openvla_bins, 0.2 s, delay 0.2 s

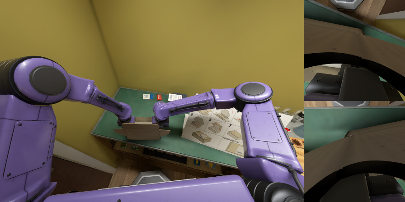R 51 182 661, 1 65 76, -100 -2 3, 14. L -150 183 679, 0 64 77, -100 -3 2, 19. Base. Head -5 50. Camera 1517, 0 -64 -77

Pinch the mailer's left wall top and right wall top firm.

128 127 127 128 128 128 71 128 127 127 128 128 128 70 128 128 128 128 128
